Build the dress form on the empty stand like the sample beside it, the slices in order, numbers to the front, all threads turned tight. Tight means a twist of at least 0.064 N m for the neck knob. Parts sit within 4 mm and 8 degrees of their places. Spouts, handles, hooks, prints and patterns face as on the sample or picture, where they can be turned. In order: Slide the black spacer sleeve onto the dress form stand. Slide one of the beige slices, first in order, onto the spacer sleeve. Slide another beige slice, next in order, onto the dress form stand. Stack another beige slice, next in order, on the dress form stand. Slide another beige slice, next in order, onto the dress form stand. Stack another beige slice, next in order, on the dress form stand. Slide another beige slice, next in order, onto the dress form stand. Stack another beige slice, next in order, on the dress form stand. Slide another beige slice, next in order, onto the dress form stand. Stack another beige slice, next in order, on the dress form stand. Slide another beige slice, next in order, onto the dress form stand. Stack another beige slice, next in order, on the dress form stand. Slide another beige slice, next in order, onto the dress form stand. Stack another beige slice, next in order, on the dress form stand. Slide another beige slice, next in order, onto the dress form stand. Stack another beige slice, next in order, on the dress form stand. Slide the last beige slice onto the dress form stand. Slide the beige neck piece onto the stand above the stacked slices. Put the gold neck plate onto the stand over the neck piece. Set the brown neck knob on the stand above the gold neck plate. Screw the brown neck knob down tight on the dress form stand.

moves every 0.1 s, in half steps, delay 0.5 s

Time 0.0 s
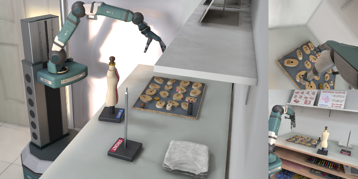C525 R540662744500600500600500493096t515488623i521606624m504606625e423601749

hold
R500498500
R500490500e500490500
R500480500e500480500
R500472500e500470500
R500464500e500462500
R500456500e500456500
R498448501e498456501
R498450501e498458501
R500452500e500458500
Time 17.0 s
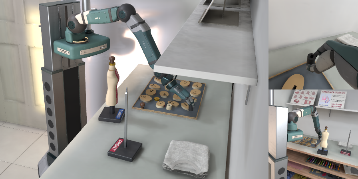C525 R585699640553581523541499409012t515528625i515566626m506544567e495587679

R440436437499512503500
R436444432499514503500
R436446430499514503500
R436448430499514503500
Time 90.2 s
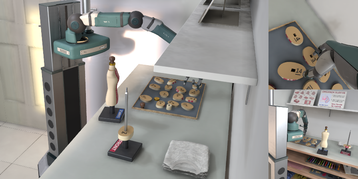C525 R596704707465594507593535487045t515506624i515589625m506544574e508605710

R500506496512528464500
R502506495510522464500
R503508497507514472500
R503506497504508482500
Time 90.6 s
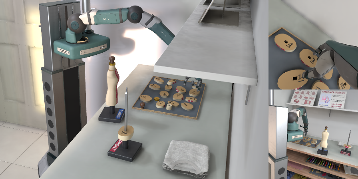C525 R597705706489596524590520460047t515504624i515590625m506544574e506595709

R504504499502504489500
hold
R500500500500500500500
hold
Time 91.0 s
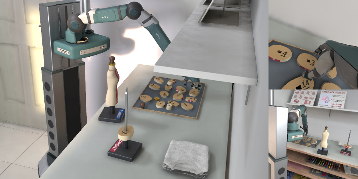C525 R599707706515594531585504447047t515504624i515590625m506544574e506592709

hold
R509502501498498501500
R516504503496496501500
R513514501497496503500
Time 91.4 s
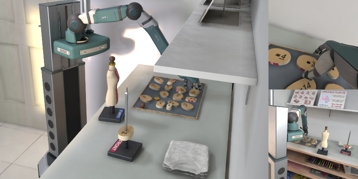C525 R600707706522592532584499445047t515504624i515590625m506544574e506593708

R507520502496496501500
R503522501498498501500
R500518500t500506500i500495500
R500510500
Ri500495500
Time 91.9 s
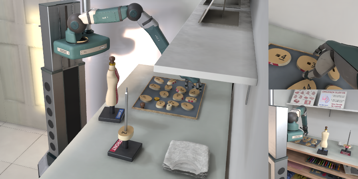C525 R601708706521593531585499447047t515504624i515590625m506544574e506594709

Rt500505500i500495500
Rt500504500i500495500
Rt500504500i500495500
Rt500503500i501497500m500500499
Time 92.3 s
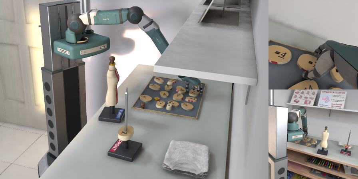C525 R602712706519593530585499448046t515505624i515589625m506544574e507599709

Rt500504500m500500497
R499500498498498501500i501496500
R500500500493492503500i500496500m500500497
R503500501486482507500m500500497
R504498505476470511500
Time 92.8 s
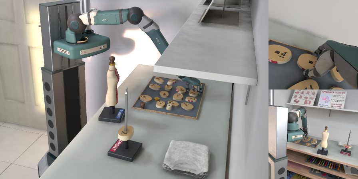C525 R602712706519593530585499448038t515510624i515582625m506544574e507599709

R504498505468460512500
R502500506466454511500
R502500506463450509500
R500500506462448506500
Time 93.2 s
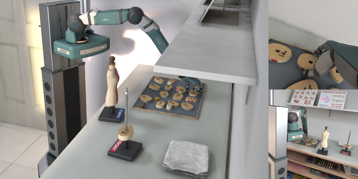C525 R602712706517595528588499452038t516510624i515582625m506544571e507599709

R498500507462448501500
R498500507463450497500
R498502507461450493500
R496502508460450489500
